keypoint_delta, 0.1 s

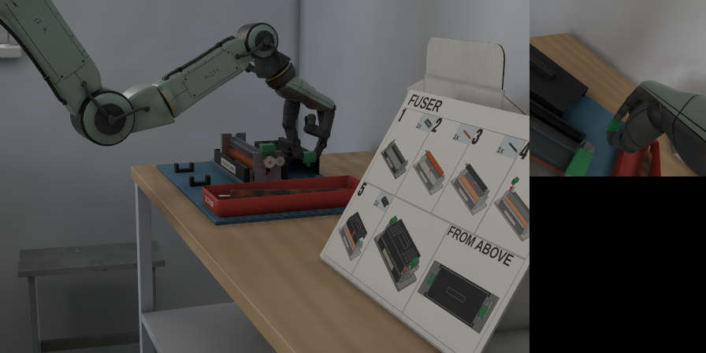R 94 320 1661, 0 100 0, 94 0 34, 11, tips 20 35 148, 21 79 150, 8 53 76, -13 50 69. Base. Camera 411, 0 22 97, 100 -1 0

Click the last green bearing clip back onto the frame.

R482469525509500509487500501t502518495i502483495m500500500r500502499 B500500500
